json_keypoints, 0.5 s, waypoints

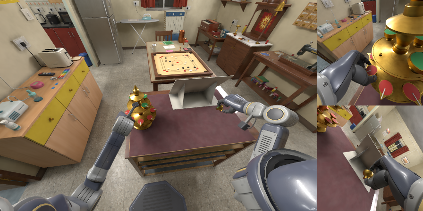R 441 -414 1063, 41 -9 -91, 85 40 34, 12, tips 15 29 124, 15 66 125, 7 45 63, -10 43 56, -22 41 51. L 512 108 959, 35 -31 -88, -67 -74 0, 21, tips 15 -21 125, 15 -71 125, 7 -43 68, -10 -40 60, -21 -39 54. Base. Head -8 48. Camera 111 -12 1509, 66 -9 -74, -14 -99 0
{"right": {"points": [391.7, -402.4, 1171.9, 427.3, -419.8, 1057.5, 454.2, -407.3, 1068.3], "thumb": [15.4, 28.7, 124.4], "index": [15.4, 65.6, 125.2], "middle": [6.7, 45.1, 63.0], "ring": [-10.0, 43.3, 55.9], "little": [-21.8, 41.4, 51.3]}, "left": {"points": [470.0, 146.1, 1065.0, 497.9, 93.4, 958.9, 525.4, 123.5, 959.0], "thumb": [15.3, -21.2, 124.5], "index": [14.7, -70.6, 125.5], "middle": [6.7, -43.4, 67.8], "ring": [-9.5, -39.9, 60.3], "little": [-20.8, -39.5, 54.4]}, "base": [0.0, 0.0, 0.000], "head": [-0.141, 0.836]}

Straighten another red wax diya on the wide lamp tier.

{"right": {"points": [391.6, -402.3, 1172.0, 432.2, -417.5, 1059.6, 449.2, -409.6, 1066.5], "thumb": [16.7, 42.2, 121.0], "index": [17.4, 51.7, 121.2], "middle": [6.8, 45.1, 62.9], "ring": [-10.1, 43.5, 55.6], "little": [-21.1, 40.5, 51.5]}, "left": {"points": [473.6, 150.5, 1064.7, 501.7, 99.5, 959.0, 520.8, 116.7, 958.9], "thumb": [15.4, -27.9, 122.9], "index": [15.1, -63.8, 124.0], "middle": [6.6, -43.4, 65.2], "ring": [-9.6, -40.5, 57.5], "little": [-20.9, -40.2, 52.6]}, "head": [-0.139, 0.836]}
